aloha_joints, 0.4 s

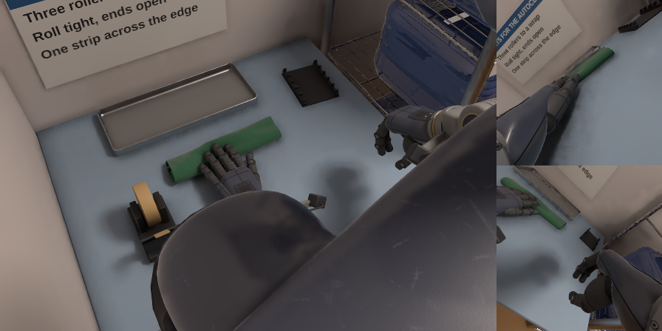R joints -1 -21 8 132 10 -70 -10, 357 -209 938, 9 0 -100, 99 8 9, 24, tips 15 28 125, 24 66 125, 6 66 125, -10 40 66, -21 39 59. L joints 8 -3 -40 81 -59 -34 68, 496 44 809, 44 0 -90, -90 1 -44, 30, tips 55 -104 75, 27 -144 96, 4 -155 100, -17 -145 97, -40 -123 85. Torso joints 660. Base. Camera -54 265 1643, 57 -25 -78, -44 -90 -3
[0.142, -0.047, -0.698, 1.419, -1.036, -0.593, 1.188, 0.32, 0.055, -0.104, 0.075, 0.027, -0.144, 0.096, 0.004, -0.155, 0.100, -0.017, -0.145, 0.097, -0.040, -0.123, 0.085, -0.024, -0.363, 0.142, 2.303, 0.171, -1.215, -0.173, 0.25, 0.015, 0.028, 0.125, 0.024, 0.066, 0.125, 0.006, 0.066, 0.125, -0.010, 0.040, 0.066, -0.021, 0.039, 0.059, 0.660, 0.000, 0.000, 0.000]

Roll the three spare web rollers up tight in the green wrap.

[0.122, 0.079, -0.710, 1.345, -0.930, -0.620, 1.166, 0.31, 0.056, -0.104, 0.075, 0.027, -0.144, 0.096, 0.005, -0.153, 0.102, -0.017, -0.145, 0.097, -0.040, -0.123, 0.085, -0.024, -0.363, 0.143, 2.303, 0.171, -1.215, -0.173, 0.24, 0.015, 0.027, 0.125, 0.024, 0.066, 0.125, 0.006, 0.066, 0.125, -0.010, 0.040, 0.066, -0.021, 0.039, 0.060, 0.660, 0.000, 0.000, 0.000]
